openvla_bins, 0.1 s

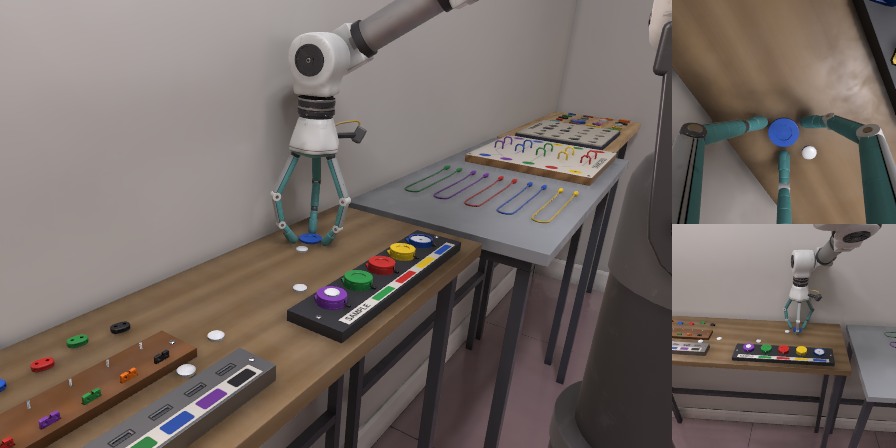R -44 18 969, -6 93 35, -7 35 -93, 48, tips 0 -30 200, 26 15 199, -26 15 199. Base. Camera 374, 6 -93 -35

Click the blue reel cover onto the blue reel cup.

128 128 128 128 128 128 60 128 132 128 125 126 128 131 126 128 128 128 128
